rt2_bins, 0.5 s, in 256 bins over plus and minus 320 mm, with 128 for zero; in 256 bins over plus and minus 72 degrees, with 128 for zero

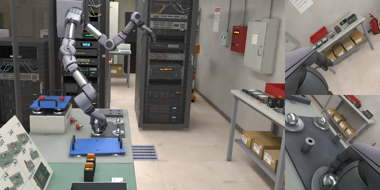R 197 -628 30, 0 0 -100, 92 40 0, 24, tips 16 28 124, 22 66 125, 5 66 125, -12 43 55, -28 40 51. L 604 168 506, 0 0 -100, -100 0 0, 96, tips 15 12 123, 26 -105 125, 5 -106 125, -11 -40 67, -27 -37 61. Base. Camera 185 -2383 668, 15 96 -23, 99 -14 4

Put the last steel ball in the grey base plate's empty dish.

0 128 128 132 128 128 130 181 127 116 132 128 135 130 128 134 130 128 128 128 128 128 128 127 128 124 129 129 126 70 128 121 128 128 133 128 128 135 128 128 128 128 128 128 128 128 128 128
